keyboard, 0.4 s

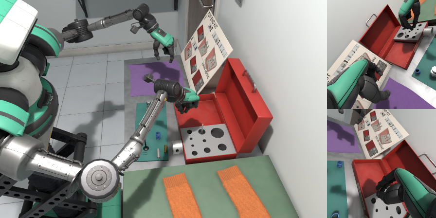R 53 690 686, 1 100 3, 67 -3 74, 0, tips 15 40 124, 24 52 126, 6 52 125, -10 40 61, -21 40 55. L -17 642 966, 0 100 0, -91 0 40, 28, tips 15 -17 125, 15 -77 126, 6 -43 74, -10 -40 66, -21 -39 60. Base. Camera 836, -2 70 71, 100 3 0

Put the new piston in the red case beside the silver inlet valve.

R> a16 f40 s47 q28 j2 z69 thumb 0 -26 -1 index -1 25 -2 middle -1 26 -1 ring 0 0 4 little 0 0 2 L> x1
